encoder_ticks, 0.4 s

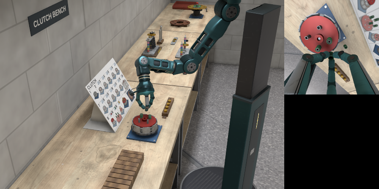R joints -55 28 77 40 -101 104, 287 407 980, 0 -4 -100, 78 -63 2, 12, tips 0 -15 152, 11 6 152, -13 7 152. Torso joints 826. Base. Camera -763 1592 1905, 59 -65 -47, -75 -67 -2
1425,2371,2925,2500,897,3228,12,0,-15,152,11,6,152,-13,7,152,826,0,0,2048

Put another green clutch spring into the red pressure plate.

1319,2413,2894,2502,937,3265,0,0,-10,150,4,2,149,-6,2,148,826,0,0,2048
